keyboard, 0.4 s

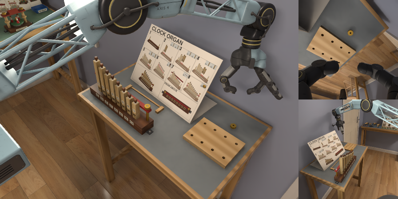R 341 598 679, 0 97 -25, 99 -4 -15, 36, tips 0 -31 158, 30 124 157, 0 29 160, -30 122 159. Camera 796, 0 68 73, 100 0 0

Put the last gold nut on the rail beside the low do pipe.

> d10 f94 x1
